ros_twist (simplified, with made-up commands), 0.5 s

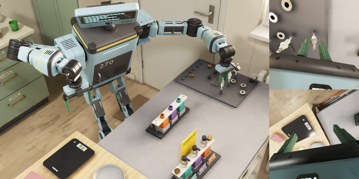R 403 -362 324, 0 0 -100, 0 100 0, 110. L 513 532 116, -1 0 -100, -8 -100 0, 30. Base. Camera 1574 -738 1362, -67 40 -63, 55 83 -6

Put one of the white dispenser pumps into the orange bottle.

right_twist: {linear: {x: 0.000, y: 0.000, z: 0.000}, angular: {x: 0.00, y: 0.00, z: 0.00}}
right_gripper: {position: 0.110}
left_twist: {linear: {x: 0.000, y: 0.000, z: 0.012}, angular: {x: 0.00, y: 0.00, z: 0.00}}
left_gripper: {position: 0.000}
cmd_vel: {linear: {x: 0.000, y: 0.000}, angular: {z: 0.000}}
